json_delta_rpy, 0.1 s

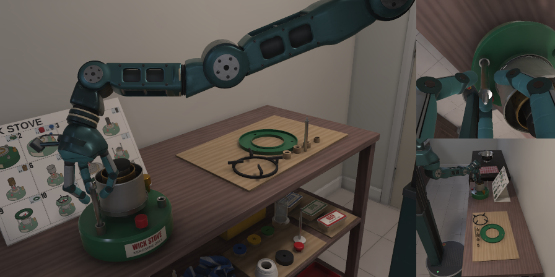R 394 543 172, 2 -1 -100, 38 -93 1, 26, tips 0 -21 152, 19 11 153, -18 11 152. Base. Camera -282 750 557, 72 -57 -39, -64 -77 -6

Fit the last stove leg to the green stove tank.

{"arm": {"position": {"x": 0.0, "y": 0.0, "z": 2.3}}}
